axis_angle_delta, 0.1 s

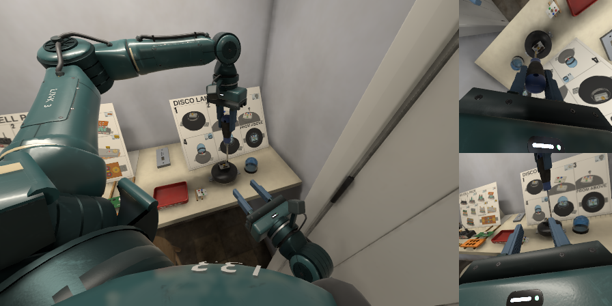R 345 154 140, 41 91 0, 91 -41 0, 50. L 463 297 241, 0 0 -100, -1 100 0, 32. Base. Head 33 40. Camera 100 47 494, 64 42 -64, 55 -83 0

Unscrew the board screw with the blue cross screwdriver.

right position: 0.0 0.0 0.0
left position: 0.1 0.1 0.0; rotation: 0.00 0.00 -1.00 28.5; gripper: 0.0
base: 0.0 0.0 0.0
